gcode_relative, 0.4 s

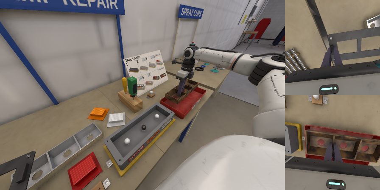R 438 -572 87, 0 0 -100, 15 -99 0, 5. L 401 509 165, 0 0 -100, -5 -100 0, 11. Base. Camera 141 -49 474, 65 -45 -61, -57 -82 0

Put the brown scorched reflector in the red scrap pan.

T1 G91 G1 X-0.7 Y2.0 Z-21.5 A0.0 B0.0 C0.0 S0.0
T2 G91 G1 X0.0 Y0.0 Z0.0 A0.0 B0.0 C0.0 S0.0
